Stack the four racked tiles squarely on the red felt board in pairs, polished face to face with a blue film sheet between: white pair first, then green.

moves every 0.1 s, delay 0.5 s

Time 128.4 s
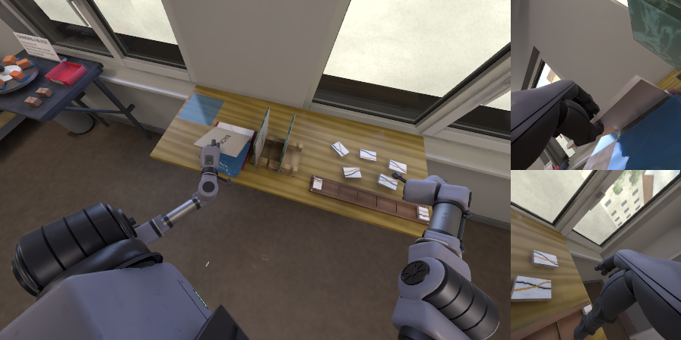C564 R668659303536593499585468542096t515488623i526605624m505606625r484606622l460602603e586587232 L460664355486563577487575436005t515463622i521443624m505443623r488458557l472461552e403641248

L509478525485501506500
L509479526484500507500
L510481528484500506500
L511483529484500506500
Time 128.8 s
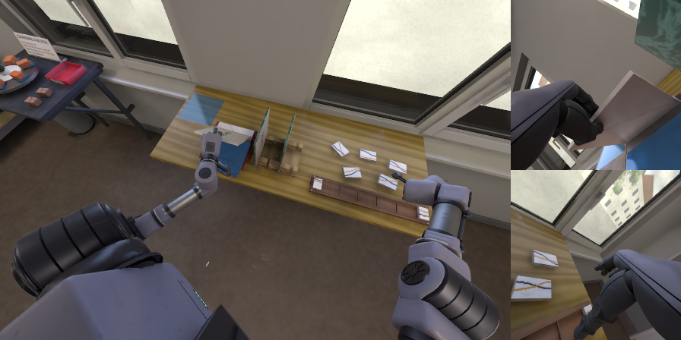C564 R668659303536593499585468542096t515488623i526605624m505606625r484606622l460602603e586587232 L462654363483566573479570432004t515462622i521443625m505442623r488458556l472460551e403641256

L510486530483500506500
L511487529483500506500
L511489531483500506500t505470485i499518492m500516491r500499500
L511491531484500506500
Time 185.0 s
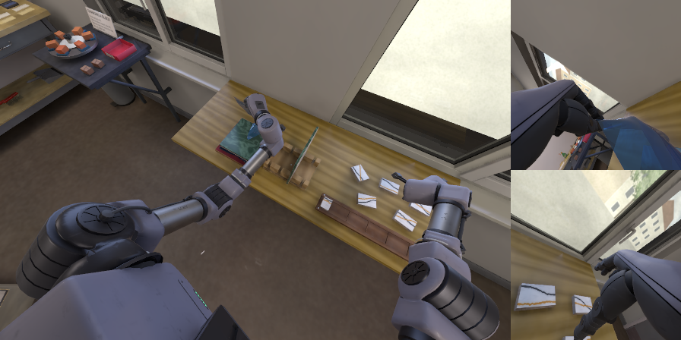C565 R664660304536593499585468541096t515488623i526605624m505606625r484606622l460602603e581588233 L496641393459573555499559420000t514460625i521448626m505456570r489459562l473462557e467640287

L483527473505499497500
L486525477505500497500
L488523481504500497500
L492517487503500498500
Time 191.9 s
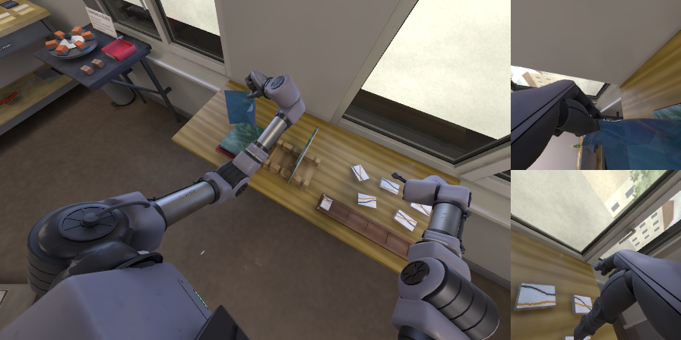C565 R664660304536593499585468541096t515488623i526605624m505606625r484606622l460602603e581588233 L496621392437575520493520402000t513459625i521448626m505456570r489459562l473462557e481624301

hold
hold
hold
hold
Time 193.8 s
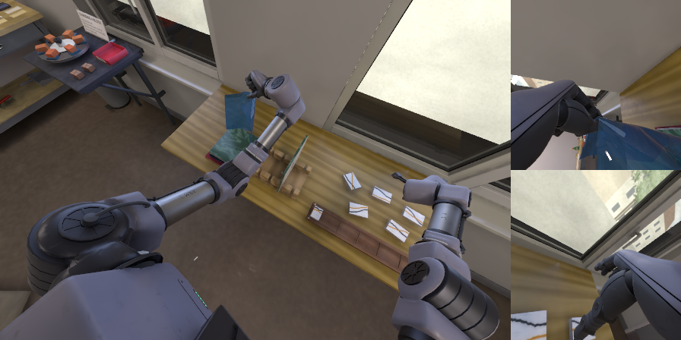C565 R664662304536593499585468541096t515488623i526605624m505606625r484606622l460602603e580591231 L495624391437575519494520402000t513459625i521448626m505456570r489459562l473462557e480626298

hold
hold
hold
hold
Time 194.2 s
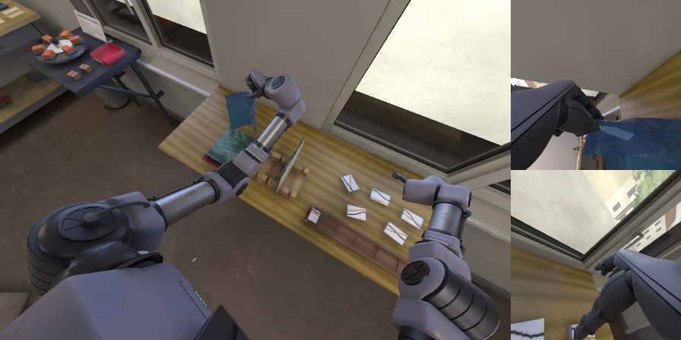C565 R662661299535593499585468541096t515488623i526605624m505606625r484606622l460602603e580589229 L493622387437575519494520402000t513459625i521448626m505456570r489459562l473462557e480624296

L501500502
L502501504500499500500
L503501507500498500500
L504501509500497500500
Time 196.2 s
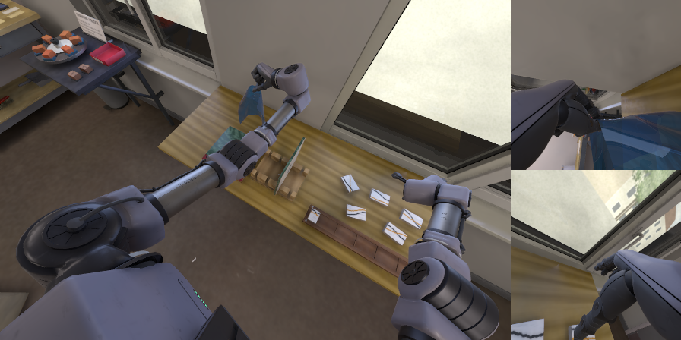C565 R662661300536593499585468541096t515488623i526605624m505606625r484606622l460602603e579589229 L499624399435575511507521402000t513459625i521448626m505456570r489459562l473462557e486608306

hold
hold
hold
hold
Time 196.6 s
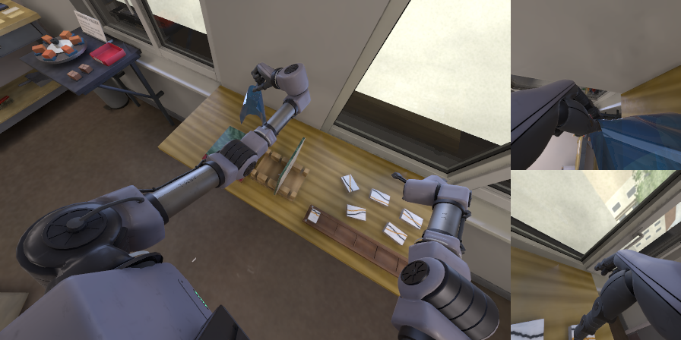C565 R662661300536593499585468541096t515488623i526605624m505606625r484606622l460602603e579589229 L499624399435575511507520402000t513459625i521448626m505456570r489459562l473462557e486608306

hold
hold
hold
hold
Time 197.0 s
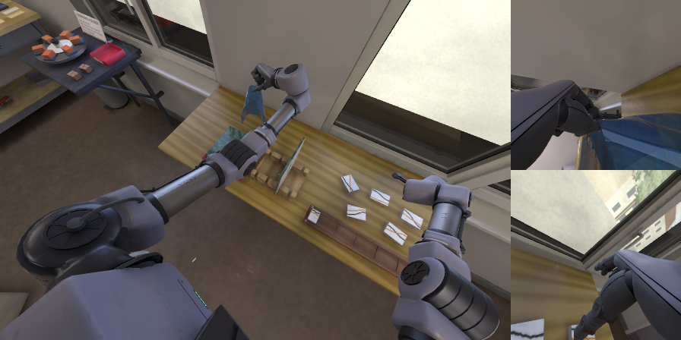C565 R662661300536593499585468541096t515488623i526605624m505606625r484606622l460602603e579589229 L499624399435575511507520402000t513459625i521448626m505456570r489459562l473462557e486608306

hold
L500501500500502500500
L499502500500504500500
L498505500501506499500
L498505500501508499500
L498507500501510500500
L497508500501512500500
L496511499501512499500
L495512497501512499500
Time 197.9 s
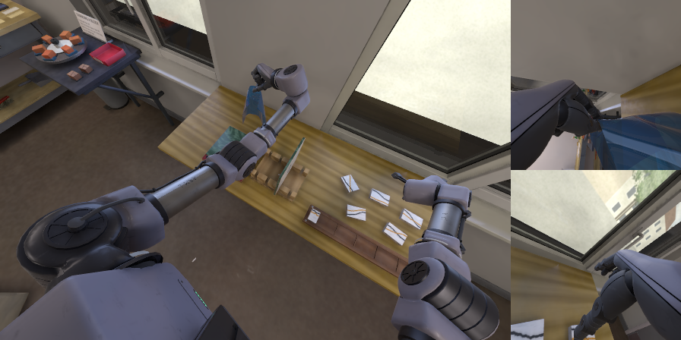C565 R662661300536593499585468541096t515488623i526605624m505606625r484606622l460602603e579589229 L499624399435575513504520402000t513459625i521448626m505456570r489459562l473462557e485609305

L494514496502510499500
L493515494503509498500
L491514491503507497500
L490512488503504497500
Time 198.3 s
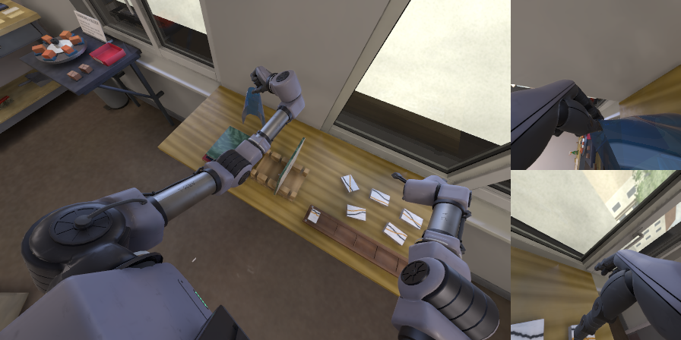C565 R662661300536593499585468541096t515488623i526605624m505606625r484606622l460602603e579589229 L498627400438575523491522403000t513459625i521448626m505456570r489459562l473462557e481617302

L489510485504502497500
L489508483504501496500
L488506481504499496500
L487505481505498496500
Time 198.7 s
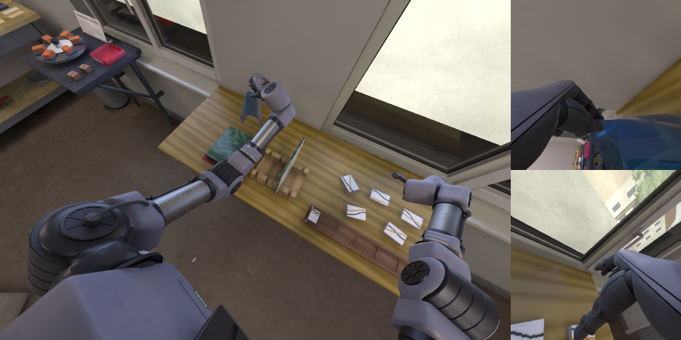C565 R662661300536593499585468541096t515488623i526605624m505606625r484606622l460602603e579589229 L496632399444576534477525406000t513459625i521449626m505456570r489459562l473462557e474627297

L488505481505498496500
L487506480505499495500
L487506480506498495500
L487506480506498495500
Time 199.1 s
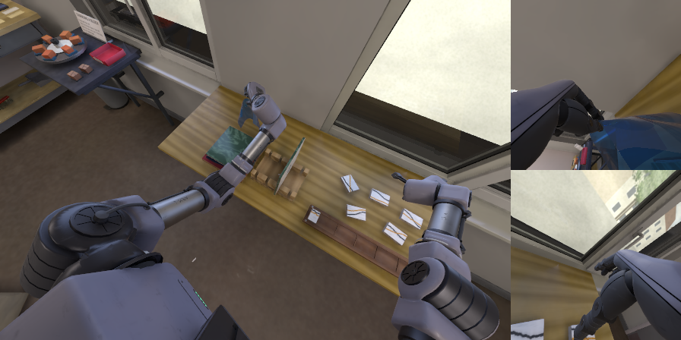C565 R662661300536593499585468541096t515488623i526605624m505606625r484606622l460602603e580589229 L492637393450576540474531409000t513459625i521449626m505456570r489459562l473462557e466636290

L487506479506498495500
L487507479506497495500
L487508480506497496500
L488509480506497496500
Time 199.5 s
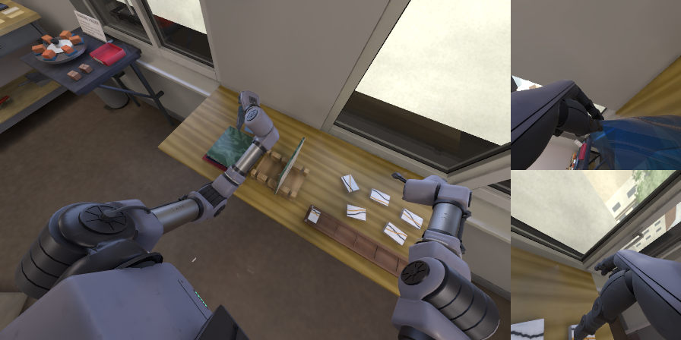C565 R662661300536593499585468541096t515488623i526605624m505606625r484606622l460602603e580589229 L487639385454577545478539411000t513460625i521449626m505456570r489459562l473462557e459642282

L487510480506497495500
L488510481506497495500
L489509483506497496500
L491508485505498496500
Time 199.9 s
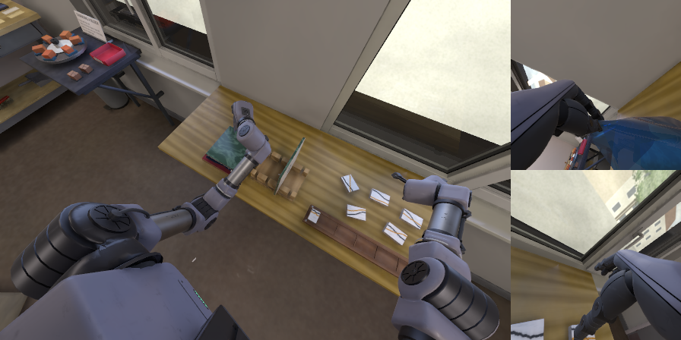C565 R662661300536593499585468541096t515488623i526605624m505606625r484606622l460602603e580589229 L482641377458576550484548414000t513460625i521449626m505456570r489459562l473462557e452648273

L493506489504498497500
L495504493
L498502497
hold
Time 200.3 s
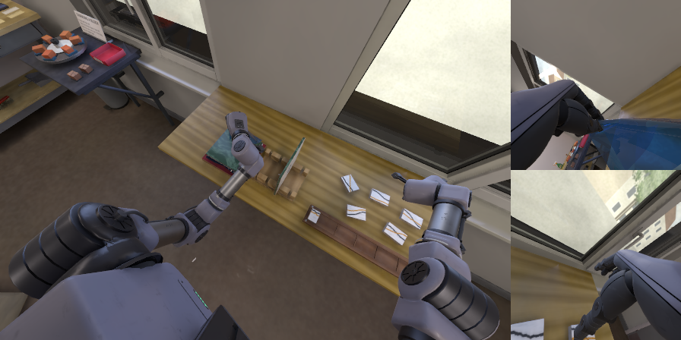C565 R662661300536593499585468541096t515488623i526605624m505606625r484606622l460602603e580589229 L476645369461574555491557418000t513460625i521449626m505456570r489459562l473462557e445651263

hold
L500500500
hold
hold
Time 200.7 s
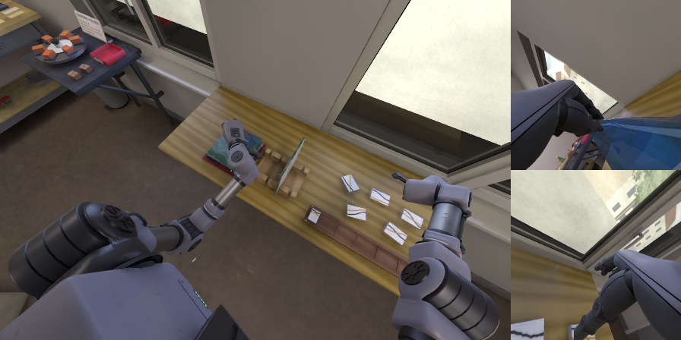C565 R662661300536593499585468541096t515488623i526605624m505606625r484606622l460602603e580589229 L473648364462572558496562421000t513460625i521449626m505456570r489459562l473462557e440652257

L499496499499500501500
L499492498497500502500
L498485497494500504500
L496478496492500506500
L495473494489500508500
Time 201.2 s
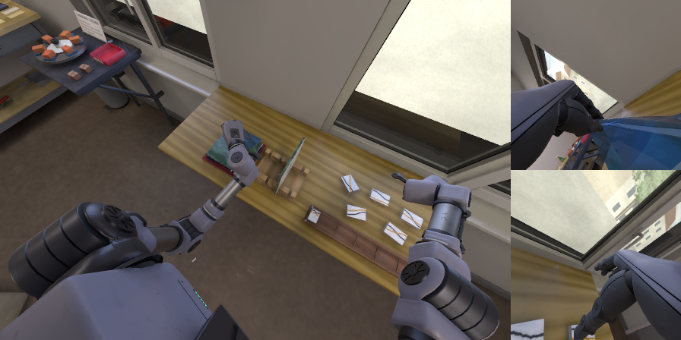C565 R662661300536593499585468541096t515488623i526605624m505606625r484606622l460602603e579589229 L473648363462572558496562421000t513460625i521449626m505456570r489459562l473462557e440652257

L493473492487500509500i500506498
L493474492487500509500
L493479493488500509500
L495486496489499508500
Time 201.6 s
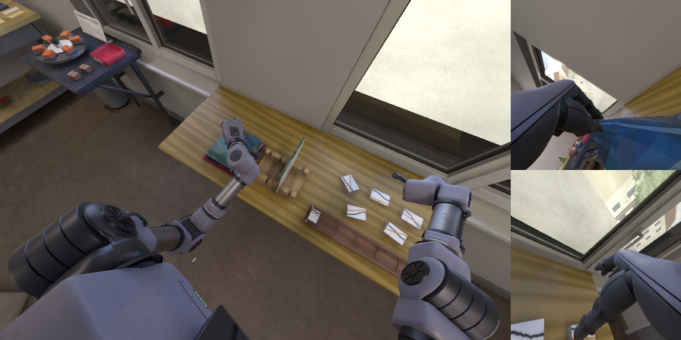C565 R662661300536593499585468541096t515488623i526605624m505606625r484606622l460602603e580589229 L473645363460573555494558419000t513460625i521449626m505456570r489459562l473462557e442652257

L498491500491499507500
L502498505492500506500
L505503509493500505500
L508507514494499504500
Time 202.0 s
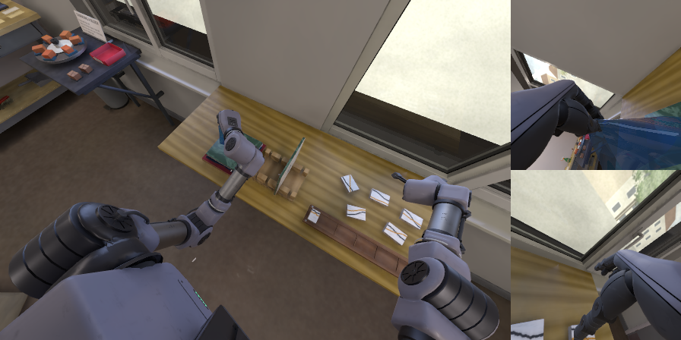C565 R662661300536593499585468541096t515488623i526605624m505606625r484606622l460602603e579589229 L470634359452576543488542410000t513460625i521449626m505456570r489459562l473462557e449650263

L510509517495499504500
L512512518494500504500
L512514519494500504500
L512515520495500503500
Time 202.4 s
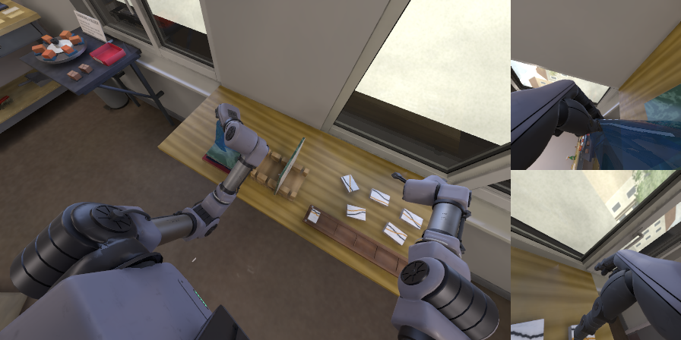C565 R662661300536593499585468541096t515488623i526605624m505606625r484606622l460602603e579589229 L468630358444576532484528405000t513459625i521449626m505456570r489459562l473462557e454648270

L512516520496500503500
L512516519496500503500
L513517519496500503500
L513516519496500502500
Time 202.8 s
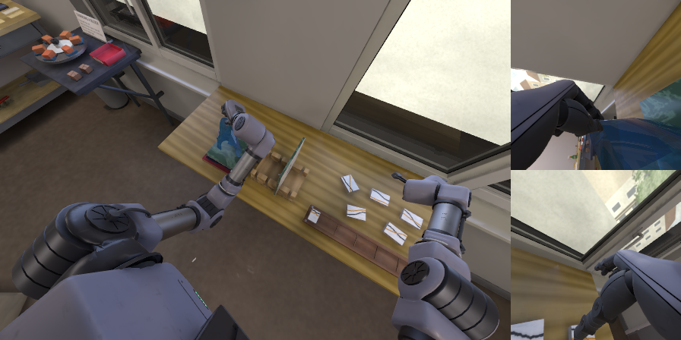C565 R662661300536593499585468541096t515488623i526605624m505606625r484606622l460602603e579589229 L472633365439575525484519403000t513459625i521449626m505456570r489459562l473462557e458645276

L512516519496500502500
L510515517496501502500
L509513514497501502500
L507509510498500501500
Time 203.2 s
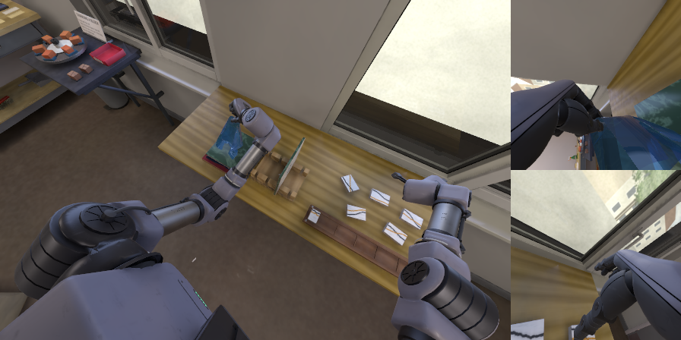C565 R662661300536593499585468541096t515488623i526605624m505606625r484606622l460602603e579589229 L477640373435573519483511402000t513459625i521449626m505456570r489459562l473462557e462642282

L504506507499500501500
hold
L500501501
hold
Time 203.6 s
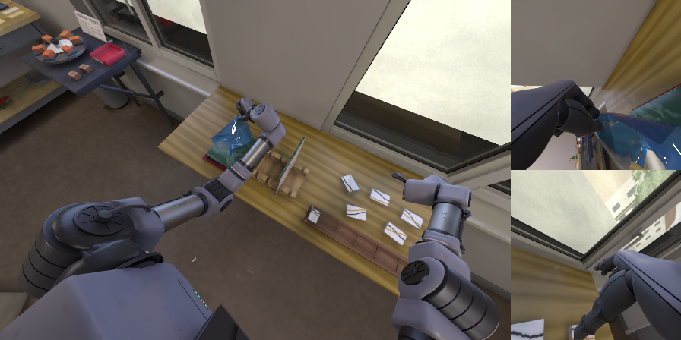C565 R662661300536593499585468541096t515488623i526605624m505606625r484606622l460602603e579589229 L482647380432572515483504401000t513459625i521449626m505456570r489459562l473462557e466637287

hold
hold
hold
hold
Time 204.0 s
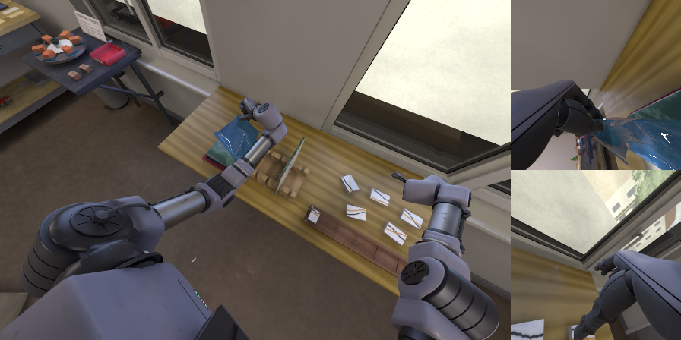C565 R662661300536593499585468541096t515488623i526605624m505606625r484606622l460602603e579589229 L484649383431571513483502401000t513459625i521449626m505456570r489459562l473462557e468635290

hold
hold
hold
hold
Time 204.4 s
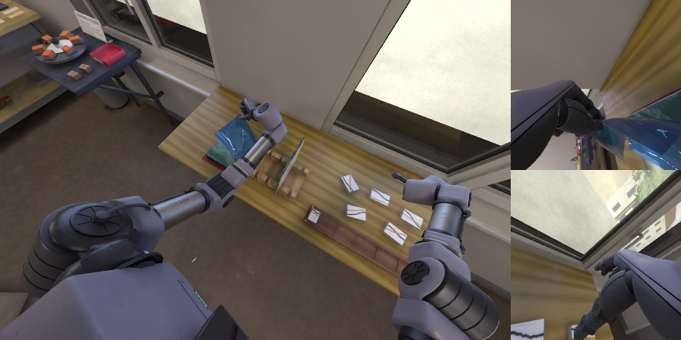C565 R662661300536593499585468541096t515488623i526605624m505606625r484606622l460602603e579589229 L484649383431571513483502401000t513459625i521449626m505456570r489459562l473462557e468635290

hold
hold
hold
hold
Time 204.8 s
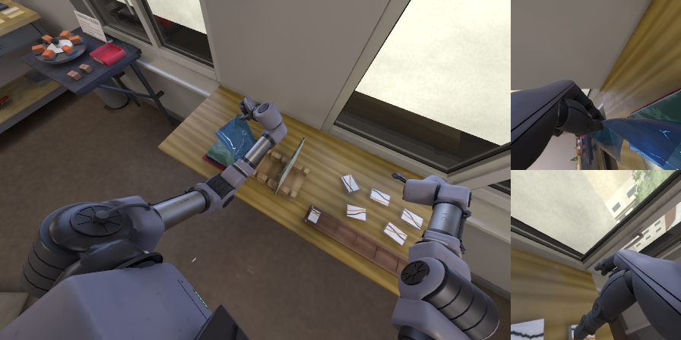C565 R662661300536593499585468541096t515488623i526605624m505606625r484606622l460602603e579589229 L484649383431571513483502401000t513459625i521449626m505456570r489459562l473462557e468635290

L499497497501499499500
L497493494502499498500
L493488489504498497500
L490483485506497497500
L487478480508496495500
L485475477508496494500
L484475474507496493500
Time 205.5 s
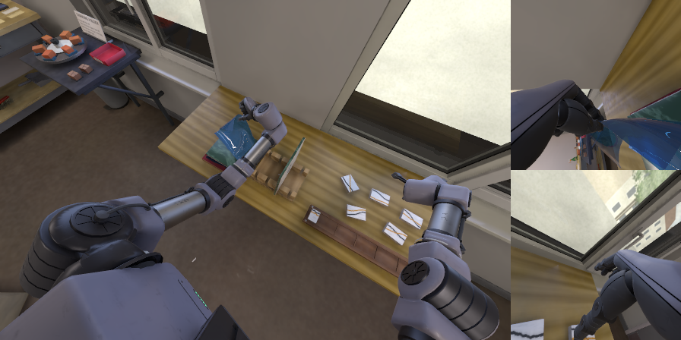C565 R662661300536593499585468541096t515488623i526605624m505606625r484606622l460602603e579589229 L484649383431571513483503401000t513459625i521449626m505456570r489459562l473462557e468635289

L483476473507497493500
L482478472506498492500
L480480471504498492500
L480484471503499493500
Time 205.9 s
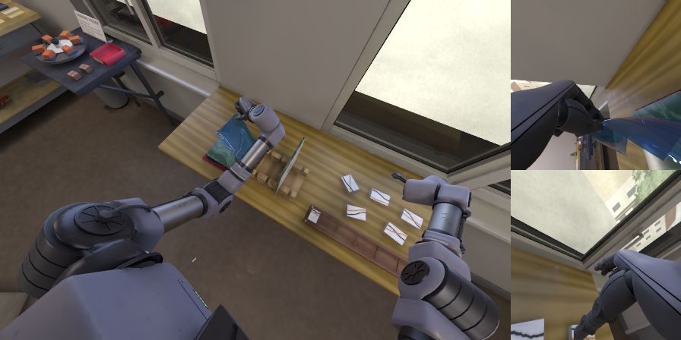C565 R662661300536593499585468541096t515488623i526605624m505606625r484606622l460602603e580589229 L480642377435574517487512402000t513459625i521449626m505456570r489459562l473462557e465639285

L481488471503499494500
L481493469503499496500
L481497469503500497500
L481500470502500499500
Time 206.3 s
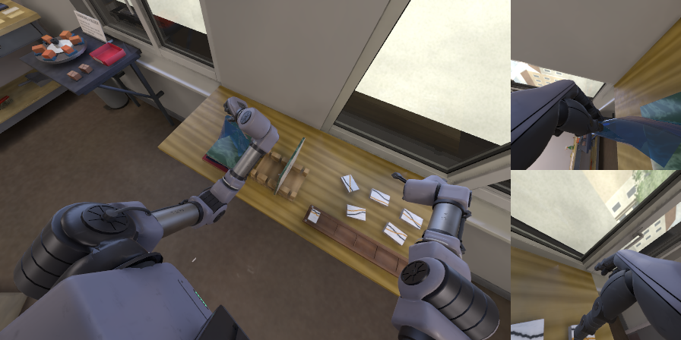C565 R662661300536593499585468541096t515488623i526605624m505606625r484606622l460602603e579589229 L473632366442579523493523403000t513460625i521449626m505456570r489459562l473462557e460644278

L481501471502499499500
L484503474
L486506477
L490509483497500502500
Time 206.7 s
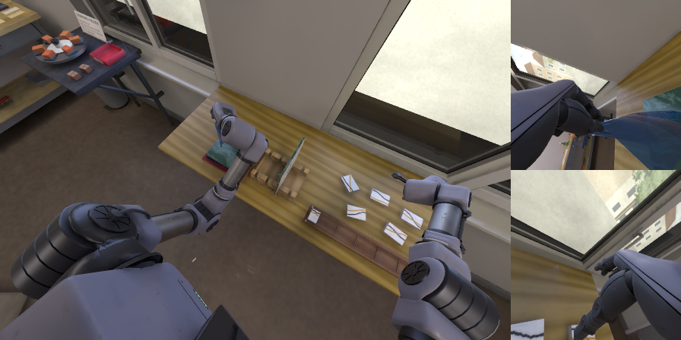C565 R662661300536593499585468541096t515488623i526605624m505606625r484606622l460602603e580589229 L465627354450582526496528404000t513460625i521449626m505456570r489459562l473462557e454648271

L493512489496500503500
L498513497495500503500
L501515502494500503500
L506513509494500503500
